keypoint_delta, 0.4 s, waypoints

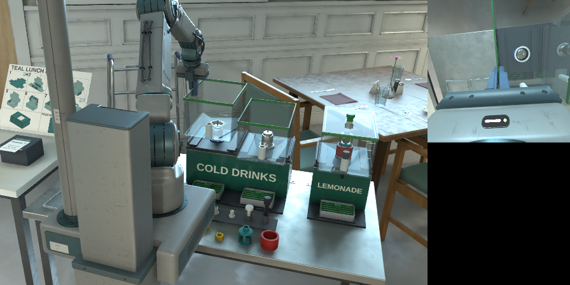R -58 548 1637, 6 96 26, 97 1 -26, 3. Base. Camera 1620, 1 42 91, 100 -3 0

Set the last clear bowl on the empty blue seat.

R496524499512500498503499501 B500500500
